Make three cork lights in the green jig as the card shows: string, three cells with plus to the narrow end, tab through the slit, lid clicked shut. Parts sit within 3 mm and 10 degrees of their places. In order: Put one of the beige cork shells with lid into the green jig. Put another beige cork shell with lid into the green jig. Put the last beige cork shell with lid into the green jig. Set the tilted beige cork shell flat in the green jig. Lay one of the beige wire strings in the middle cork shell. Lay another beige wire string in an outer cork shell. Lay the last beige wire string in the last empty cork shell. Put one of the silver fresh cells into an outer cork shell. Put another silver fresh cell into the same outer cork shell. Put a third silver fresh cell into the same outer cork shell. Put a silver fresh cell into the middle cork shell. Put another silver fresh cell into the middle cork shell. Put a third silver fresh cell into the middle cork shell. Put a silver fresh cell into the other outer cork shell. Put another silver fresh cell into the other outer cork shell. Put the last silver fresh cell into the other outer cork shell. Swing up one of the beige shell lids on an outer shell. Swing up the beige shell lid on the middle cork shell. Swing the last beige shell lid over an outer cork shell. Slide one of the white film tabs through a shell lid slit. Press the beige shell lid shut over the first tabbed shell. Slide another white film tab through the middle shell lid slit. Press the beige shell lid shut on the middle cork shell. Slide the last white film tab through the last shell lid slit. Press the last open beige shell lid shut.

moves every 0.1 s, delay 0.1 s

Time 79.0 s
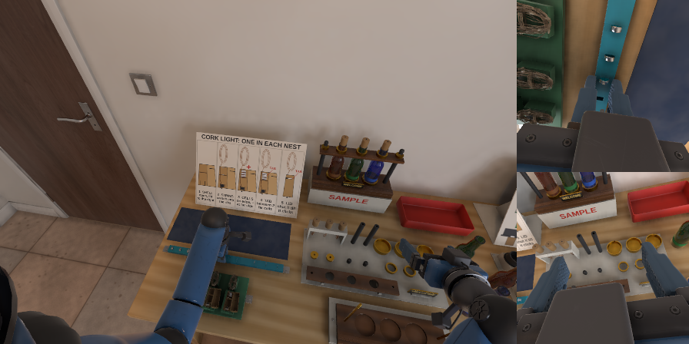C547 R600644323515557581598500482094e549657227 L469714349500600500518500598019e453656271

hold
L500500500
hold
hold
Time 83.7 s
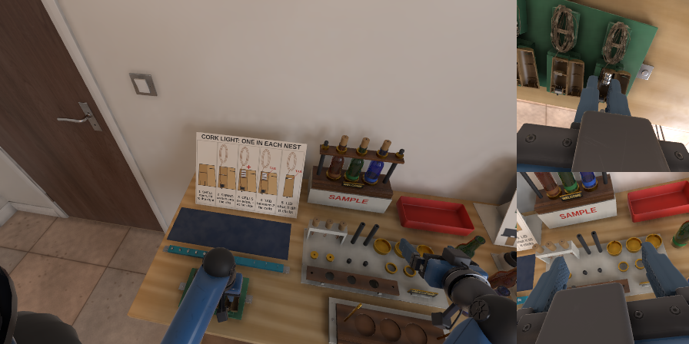C547 R600643323515557581598500482094e549657227 L475706317500600499600500499015e445657244

L486499527498462500500
L485500529498459499500
L484499530498459499500
L485499530499459499500
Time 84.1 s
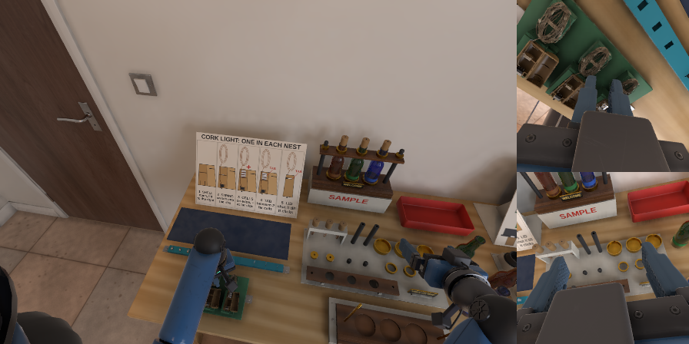C547 R600644323515557581598500482094e549657227 L469706329503600496583500556019e449658254

L485499530499458499500
L485500530499459499500
L486501531499460498500
L490506529500468498500
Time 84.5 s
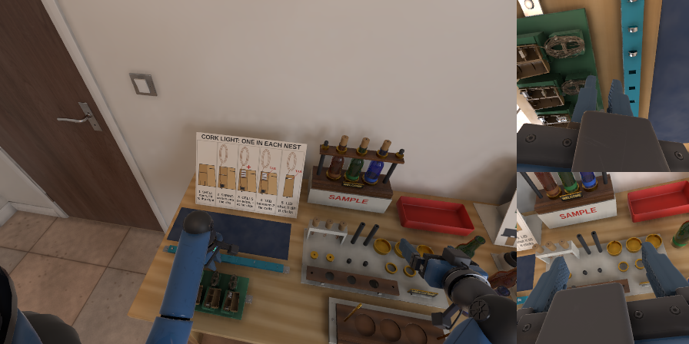C547 R600644323515557581598500482094e549657227 L462706342508600497534500594019e450657265

L496515525500482499500
L500518517500494500500
L501514508
L501509502
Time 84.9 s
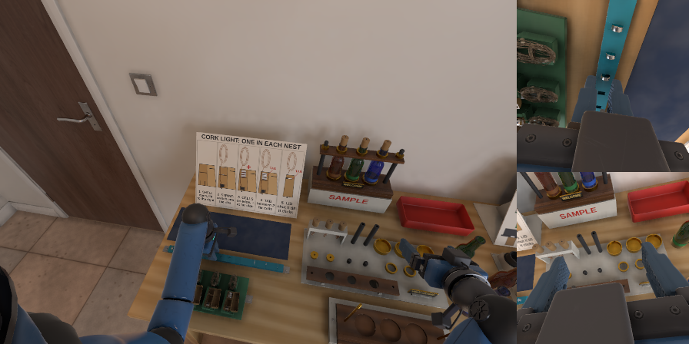C547 R600644322515557581598500482094e549657227 L462713350509600498518500598019e450656271

hold
hold
hold
hold
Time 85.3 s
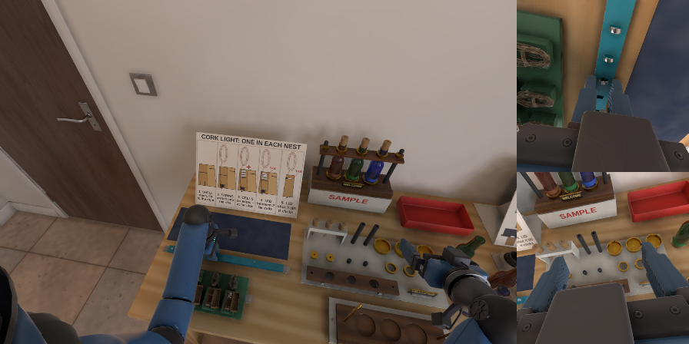C547 R600644323515557581598500482094e549657227 L462714350509600499518500598019e450656271

L500500500500500500491
hold
hold
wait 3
L500493500
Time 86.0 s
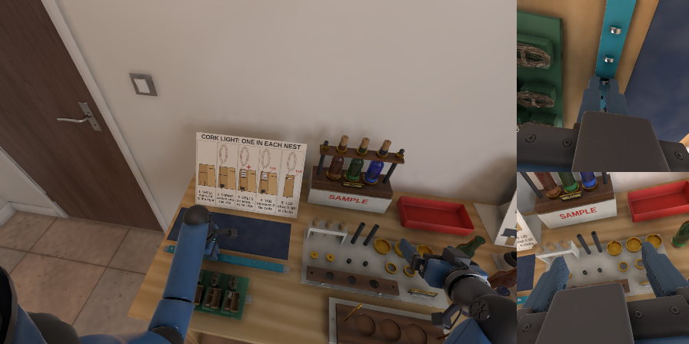C547 R600644323515557581598500482094e549657227 L462714350509600499518500598011e450656271

L500487499500502500500
L501483493500513501500
L502483486500526502500
L502488481501536502500
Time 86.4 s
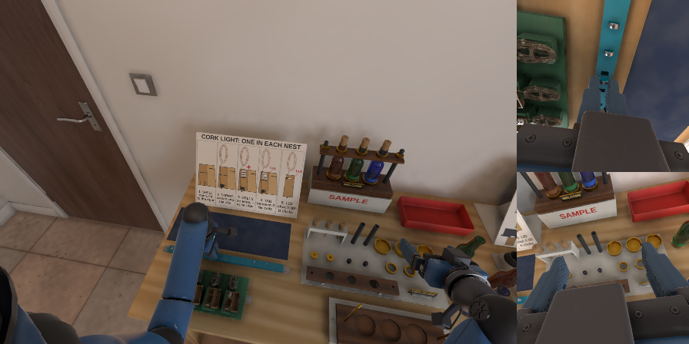C547 R600644323515557581598500482094e549657227 L462708348508600498532500595011e450656269

L502494478502541502500
L503498477502543502500
L503499478501544502500
L503498478501544501500
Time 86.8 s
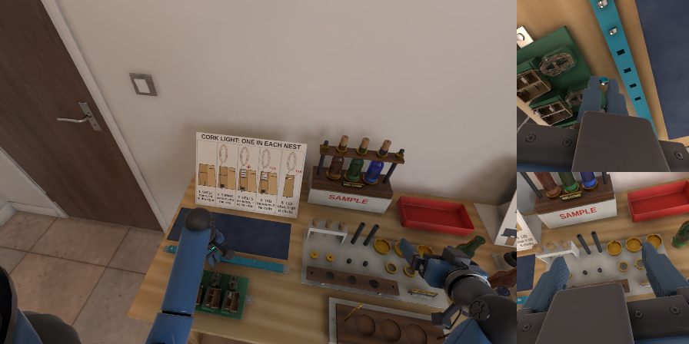C547 R600644323515557581598500482094e549657227 L463706339503600497581500559011e450657261

L503498478502544500500
L502499477502542500500
L502500478502538500500
L501501481501524500500
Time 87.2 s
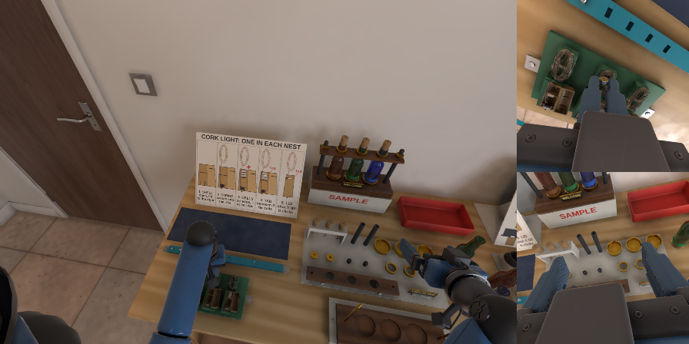C547 R600644323515557581598500482094e549657227 L464705329500600499600500498011e448658251

L499501485500510500500
L499501492500503500500
hold
hold
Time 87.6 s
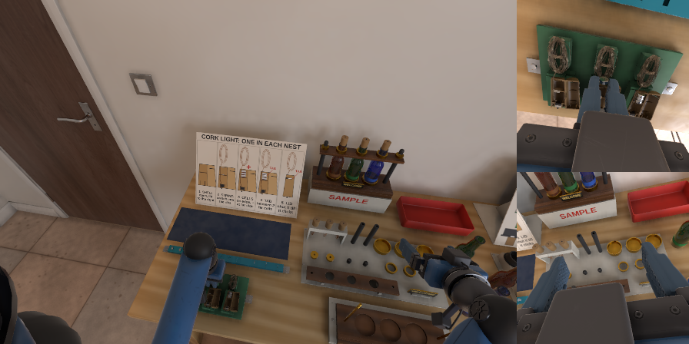C547 R600643323515557581598500482094e549657227 L464705324500600500598500482011e447657246

L500500500
L500500499
L499500494
L498500489
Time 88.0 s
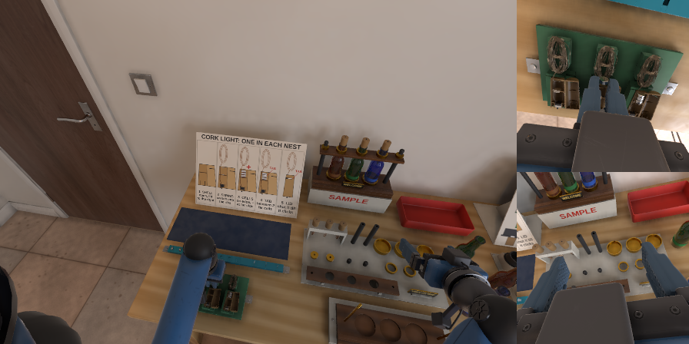C547 R600644323515557581598500482094e549657227 L464706323500600500598500482011e447657245

L497502485
L497505486
L498508491
L500508497
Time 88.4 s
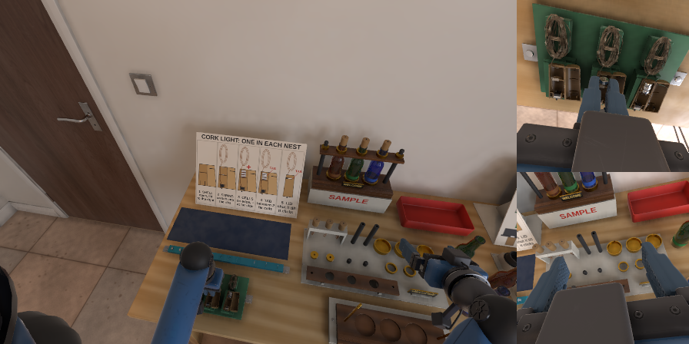C547 R600643323515557581598500482094e549657227 L463708318500600500598500482011e446657240

L500506500
L500503500
L500501500
hold
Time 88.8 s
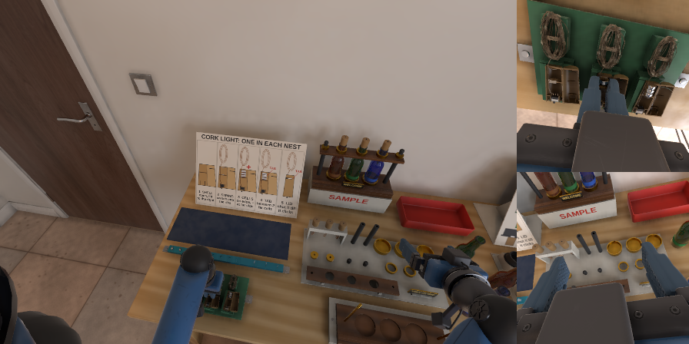C547 R600644323515557581598500482094e549657227 L463709317500600500598500482011e446657239

hold
L500500500500500500503
hold
L500497501500499500500
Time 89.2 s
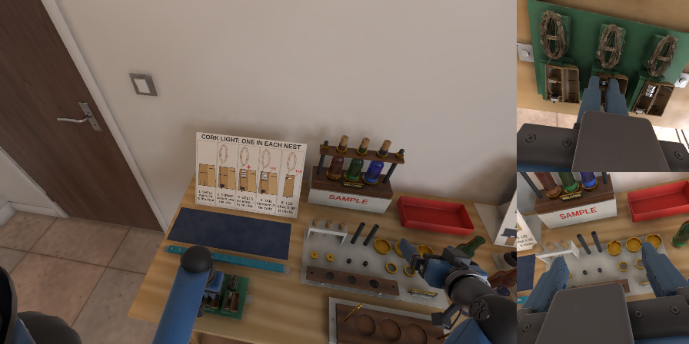C547 R600644323515557581598500482094e549657227 L463709317500600500598500482011e446657240

L500492502500498500500
L498491507500490500500
L494493515499476500500
L492496521498466500505
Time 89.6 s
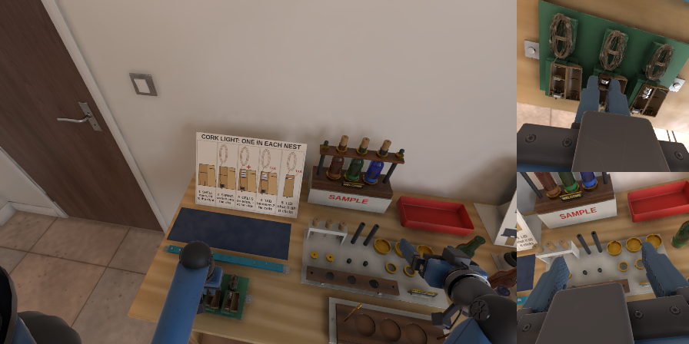C547 R600643323515557581598500482094e549657227 L462706321500600499600500500014e447657243

L492499525497461500500
L492500526497460499500
L491499526498459499500
L491499526499459499500
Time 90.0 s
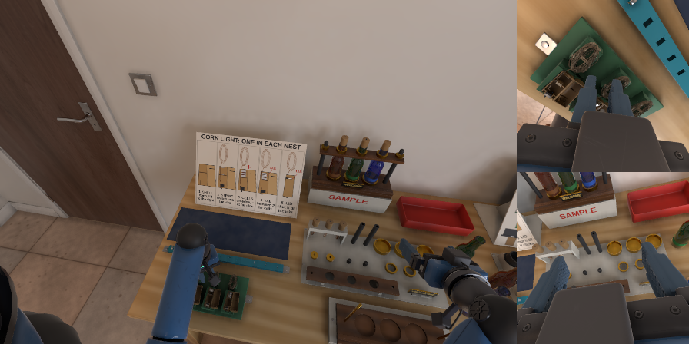C547 R600644322515557581598500482094e549657227 L458706332503600496582500557019e449658255

L491499526499459499500
L492500527499459498500
L492502528499460498500
L494507527499468499500
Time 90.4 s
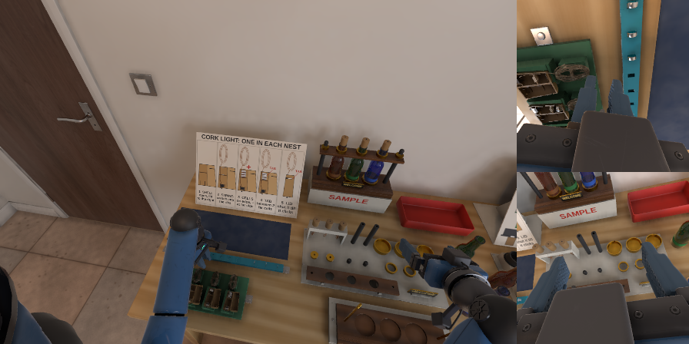C547 R600644323515557581598500482094e549657227 L454706344508600497534500594019e449657266

L499515524500482499500
L501517517
L501514508500499500500
L501509502
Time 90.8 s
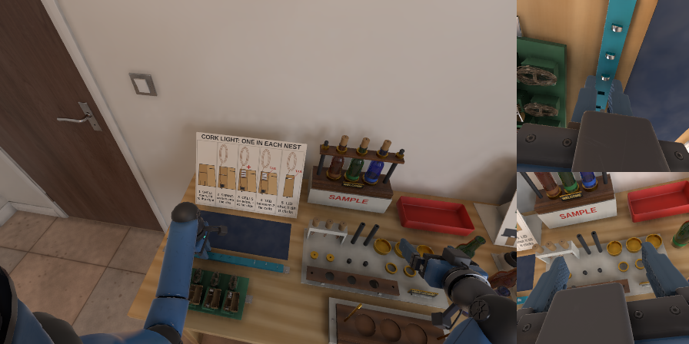C547 R600644322515557581598500482094e549657227 L454713351509600498518501598019e449656273

hold
hold
hold
hold
L500500500501500500490
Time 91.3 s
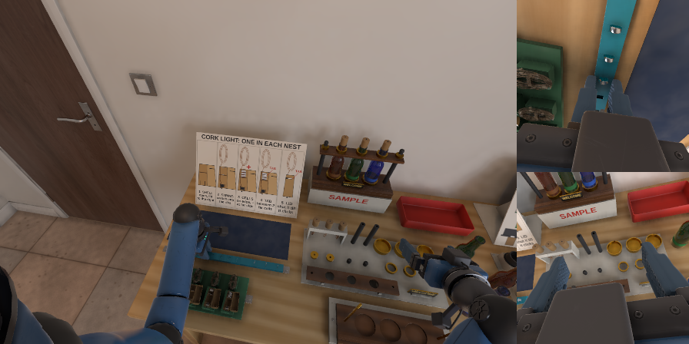C547 R600644323515557581598500482094e549657227 L454714352509600498518500598019e449656273

hold
hold
hold
hold
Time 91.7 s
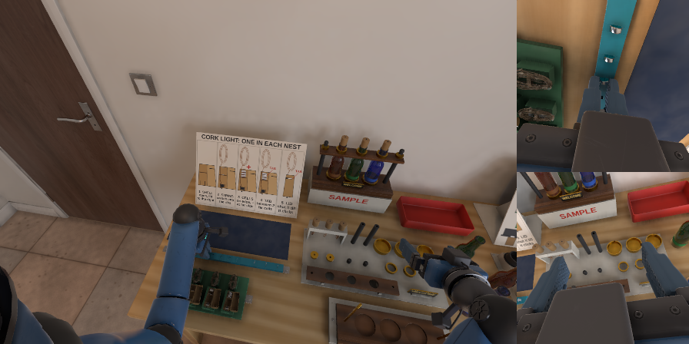C547 R600644323515557581598500482094e549657227 L454714352509600499518500598010e449656272

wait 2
L500493500
L500487499500502500500
L503483492500513501500
L506483485500526502500
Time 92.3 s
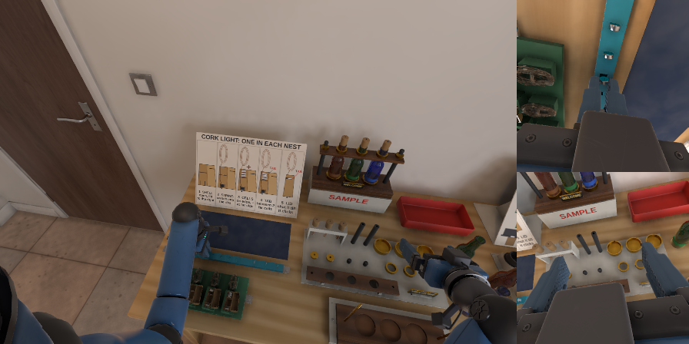C547 R600644323515557581598500482094e549657227 L454710351509600499521499598010e449656271

L508488480501536502500
L509495477501542502500
L510498475501544502500
L510498476501544501500
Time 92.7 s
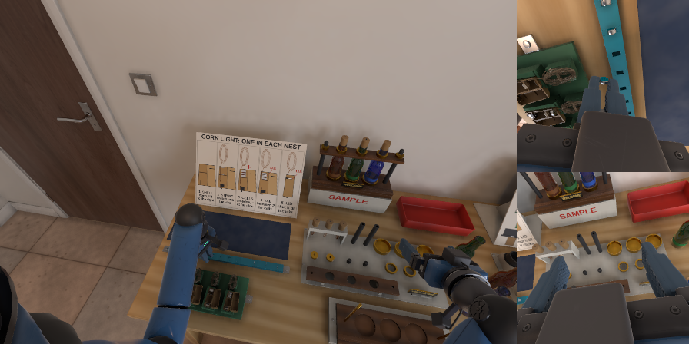C547 R600644323515557581598500482094e549657227 L458706342504600497570500571010e450657264

L510498476502544501500
L510499476502544501500
L509499476502542500500
L508499477502537500500
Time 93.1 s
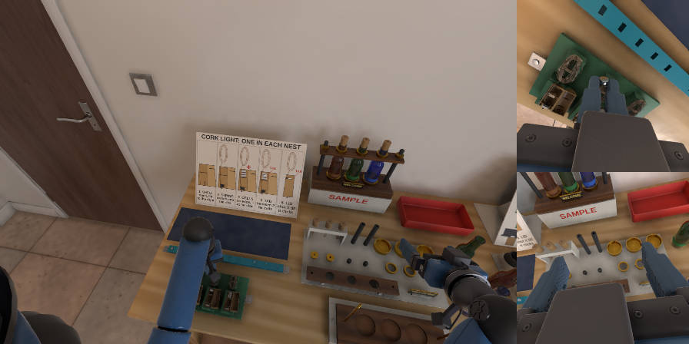C547 R600644323515557581598500482094e549657227 L462705332500600498599500512010e449658253

L505501480501524500500
L501502485500510500500
L499501492
hold
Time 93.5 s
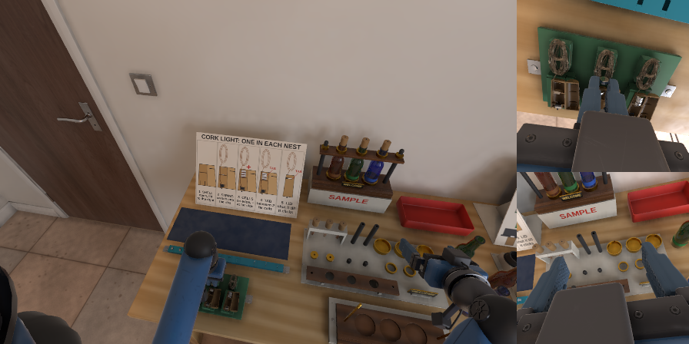C547 R600644323515557581598500482094e549657227 L464705324500600500598500482010e447657246

hold
hold
L500500495
L499500489
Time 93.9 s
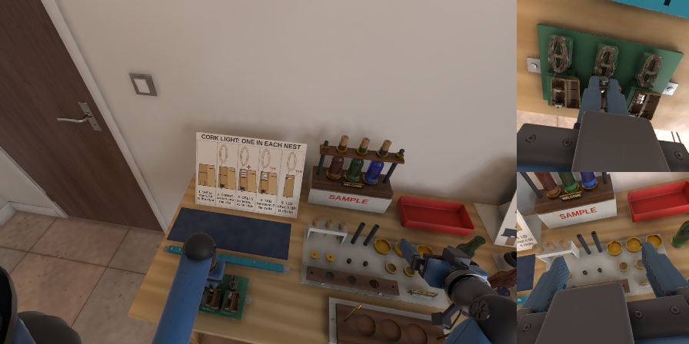C547 R600644323515557581598500482094e549657227 L464705323500600500598500483010e447657245

L497501484
L496501481
L497504486
L499506494
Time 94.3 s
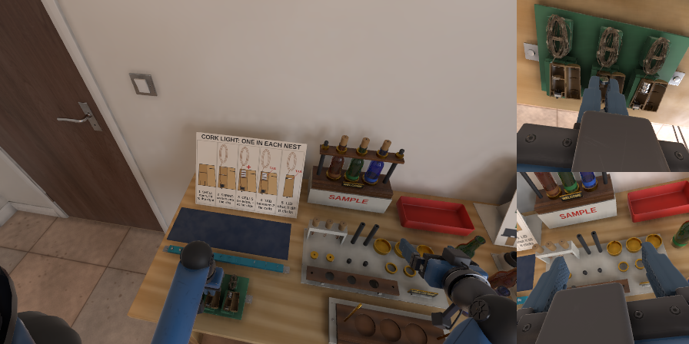C547 R600644323515557581598500482094e549657227 L463706317500600500598500483010e446656239

L500508498
L500507500
L500505502
hold
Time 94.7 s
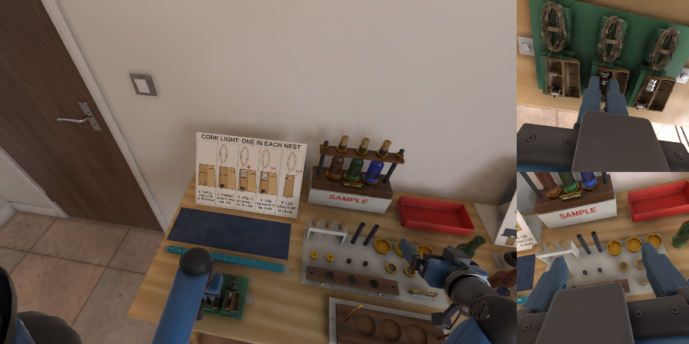C547 R600644323515557581598500482094e549657227 L462709316500600500598500483010e446656238

L500501501
hold
hold
hold
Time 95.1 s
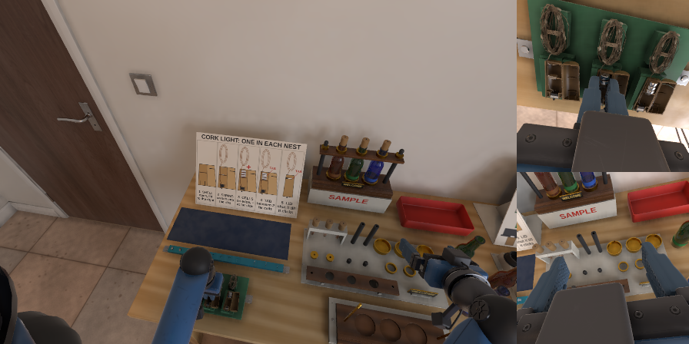C547 R600644323515557581598500482094e549657227 L463709316500600500598500483011e446656239

L500501501500501500504
hold
L500498501500499500500
L499493501500498500500
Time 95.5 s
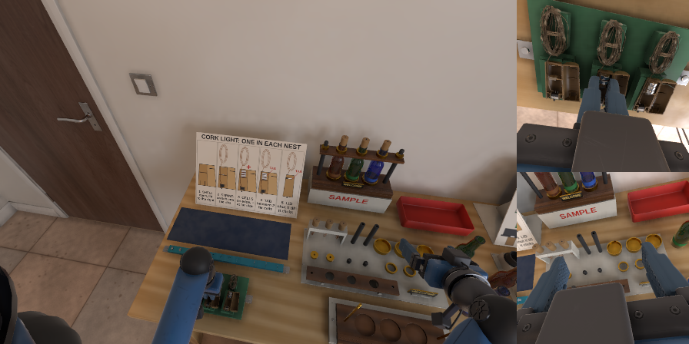C547 R600644323515557581598500482094e549657227 L463709317500600500598500482015e446657239

L496490507500490500504
L492493516500477500500
L488496524500467500500
L486499527500461500500
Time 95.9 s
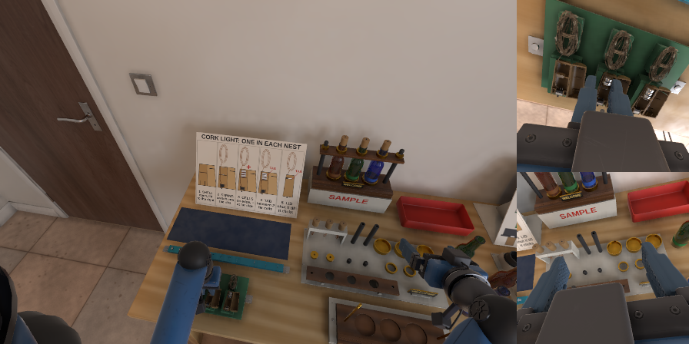C547 R600643323515557581598500482094e549657227 L460706321500600500600500506019e448657245

L485500529500459500500
L484500529500459500500
L484499529500459500500
L485499528500459500500
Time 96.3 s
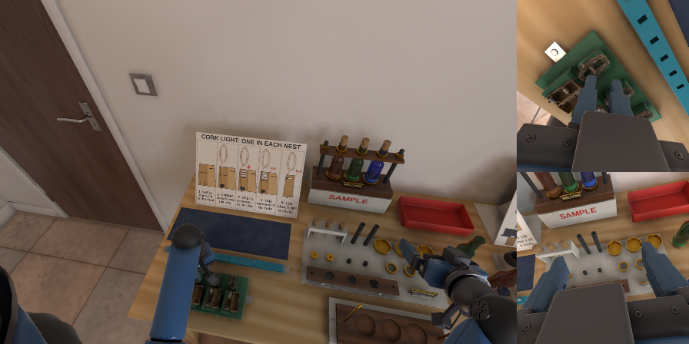C547 R600644323515557581598500482094e549657227 L453706334500600500578500563019e449658256

L485500529501459501500
L485502530501459501500
L490507528500468500500
L496514524500483500500
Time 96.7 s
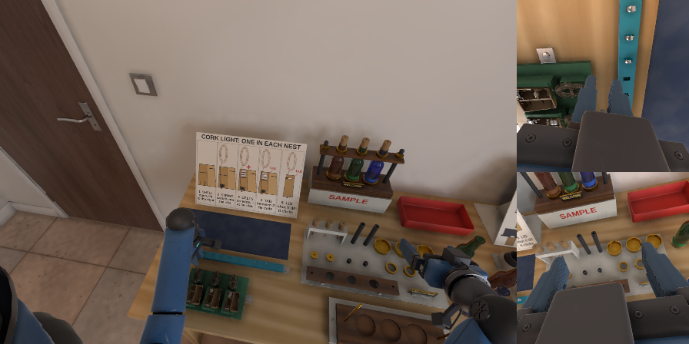C547 R600644323515557581598500482094e549657227 L447707347500600500528500596019e449656269

L500517517500494500500
L501515508
L501509502501500500500
hold
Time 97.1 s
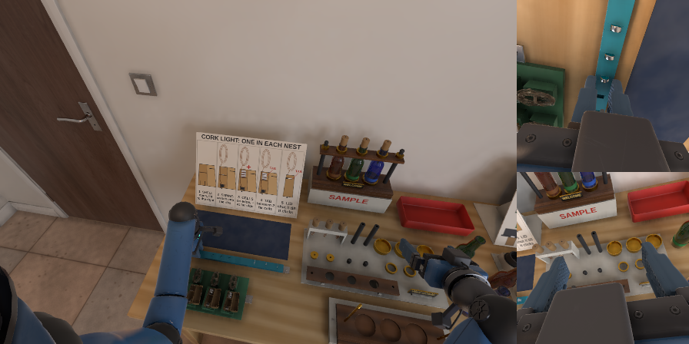C547 R600644322515557581598500482094e549657227 L447714353500600499518500598019e448656273

L500500500
hold
hold
L500500500500500500490
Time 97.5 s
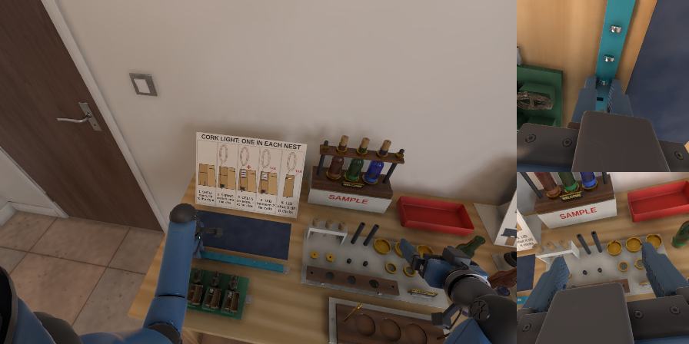C547 R600644323515557581598500482094e549657227 L447714353500600500518500598019e448656273

hold
hold
hold
L500499500
hold
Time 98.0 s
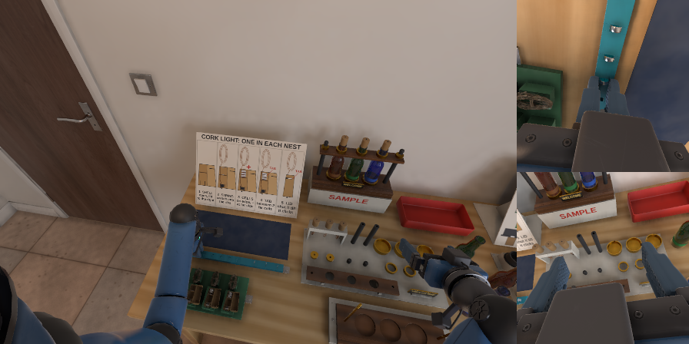C547 R600644323515557581598500482094e549657227 L447714353500600500518500598010e448656273

hold
hold
L500493500
L501487498500502500500
L505483492500513500500
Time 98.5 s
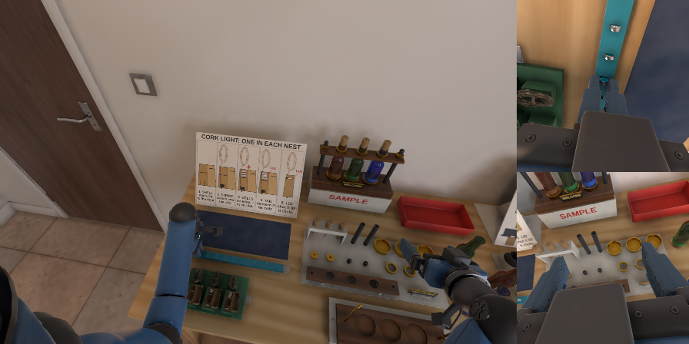C547 R600644323515557581598500482094e549657227 L447711353500600500519500598010e449656273

L510482485500525500500
L514487479500535500500
L517495476500542500500
L518499475500544500500
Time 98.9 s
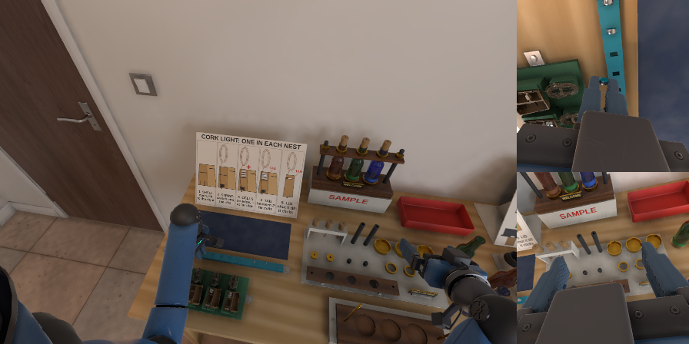C547 R600644323515557581598500482094e549657227 L453706345500600501564499577010e449657265

L517499475500545500500
L517498475500545500500
L517498475499544500500
L516499475499542500500
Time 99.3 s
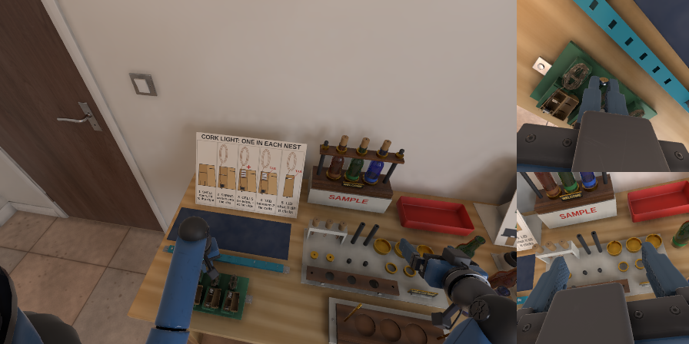C547 R600644323515557581598500482094e549657227 L460705333500600500598500520010e449658255

L514500476500537500500
L508501479500524500500
L502502484500510500500
L500501492
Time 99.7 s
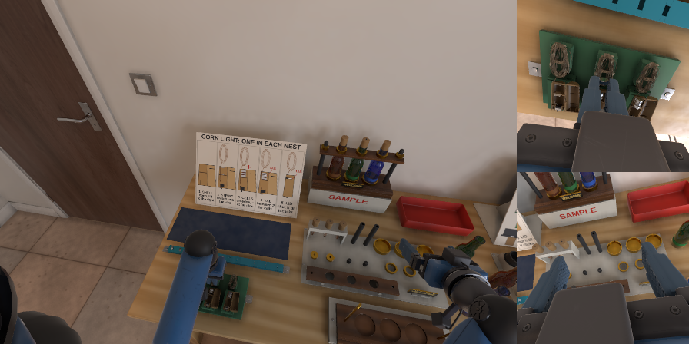C547 R600644323515557581598500482094e549657227 L464706324500600500598500483010e447658247

L500500498
hold
hold
L499500495
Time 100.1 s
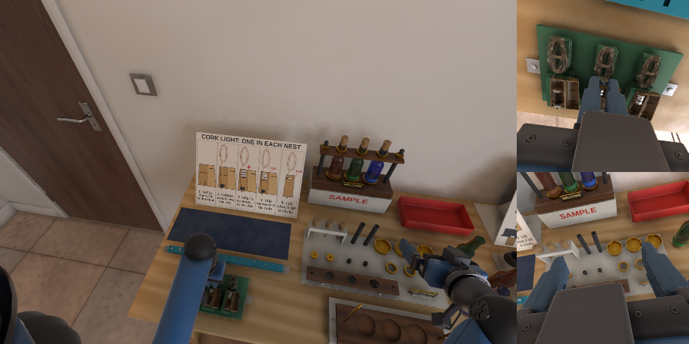C547 R600644323515557581598500482094e549657227 L464706324500600500598500483010e447657246

L498500488
L496500481500501500500
L496500479
L497503485
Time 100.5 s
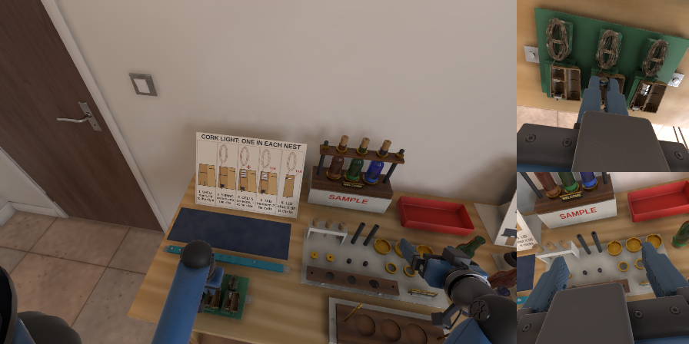C547 R600644323515557581598500482094e549657227 L463706317500600500598500482010e446657239

L499505493
L500504499
L500503502
L500504502
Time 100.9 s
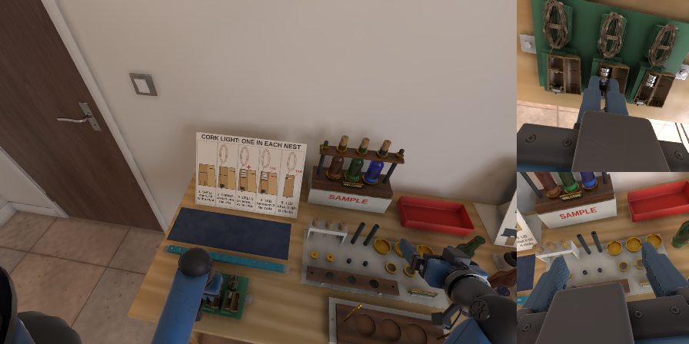C547 R600644323515557581598500482094e549657227 L462707315500600500598500482010e445656237

L500506501
L500504500
L500503500
hold
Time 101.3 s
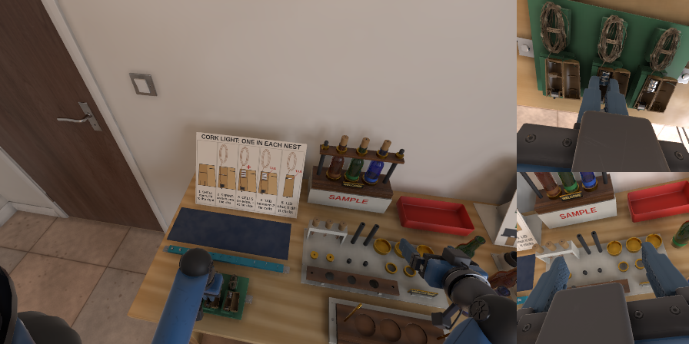C547 R600644323515557581598500482094e549657227 L462709316500600500598500482010e445656238

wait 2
L500501500500500500504
hold
L500498501500499500500
L499493502499498500500
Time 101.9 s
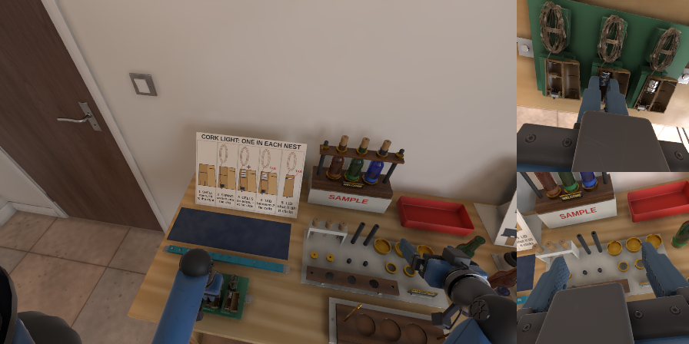C547 R600644323515557581598500482094e549657227 L462709316500600500598500482012e445656238

L495491507499491500500
L488493516499478500500
L482496524498468500504
L479498528498462499500
